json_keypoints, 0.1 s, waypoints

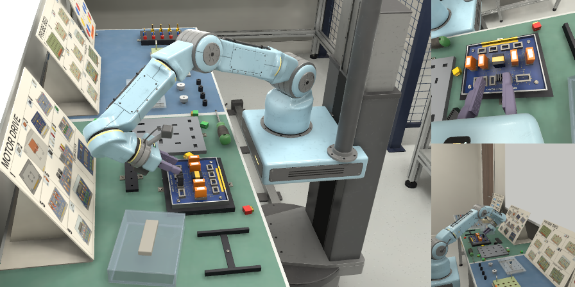R 456 367 75, -83 -6 -56, -7 100 0, 32. Base. Camera 562 1447 852, -16 -83 -54, -99 16 4
{"arm": {"points": [555.2, 374.0, 142.4, 458.0, 340.7, 75.2, 454.2, 392.4, 75.1]}, "base": [0.0, 0.0, 0.000]}

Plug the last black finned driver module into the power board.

{"arm": {"points": [535.5, 351.3, 166.2, 474.3, 302.7, 71.0, 457.3, 355.9, 71.2]}, "base": [0.0, -0.5, 0.000]}
